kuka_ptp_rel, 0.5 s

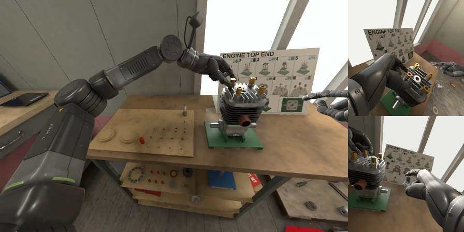R joints -17 117 37 122 -104 24 -110, 528 -192 179, 29 49 -82, 92 9 38, 0, tips 33 78 94, 29 110 121, 5 40 64, -10 38 59, -22 37 55. L joints 113 40 -82 85 119 -47 45, 586 33 237, -23 -78 -58, -96 28 0, 16, tips 15 -25 124, 15 -69 125, 6 -44 74, -10 -40 66, -21 -39 59. Torso joints 170. Base. Head 25 30. Camera 169 38 410, 68 37 -64, 41 -91 -8

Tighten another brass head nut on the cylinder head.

R: PTP_REL {A1 -0.09, A2 0.09, A3 0.01, A4 -0.09, A5 0.01, A6 -0.06, A7 0.01}
L: PTP_REL {A1 5.02, A2 2.14, A3 -6.16, A4 7.18, A5 -11.63, A6 5.95, A7 18.02}
L: GRIP(15.5)
